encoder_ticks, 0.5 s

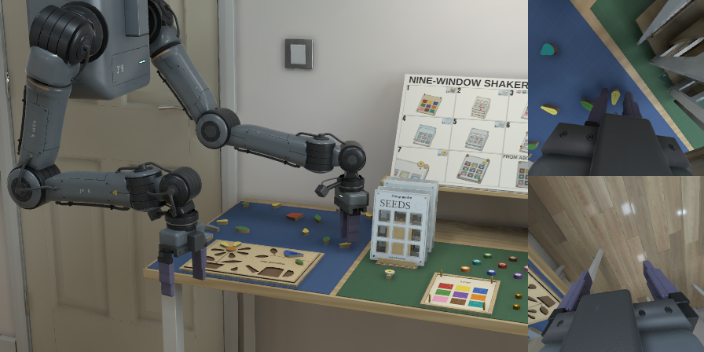R joints -22 -4 8 122 -3 -100 13, 300 -280 65, 0 0 -100, -34 -94 0, 94. L joints 30 -5 -7 57 20 -87 21, 588 181 32, 0 0 -100, 53 -85 0, 30. Torso joints 547. Base. Camera 835 -1777 720, -23 94 -26, 97 23 0
1800,2003,2141,3436,2019,911,2198,94,2387,1987,1964,2694,2280,1060,2285,30,547,0,0,2048

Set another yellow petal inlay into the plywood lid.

1800,2003,2141,3436,2019,911,2198,94,2396,1980,1977,2652,2273,1093,2289,0,547,0,0,2048
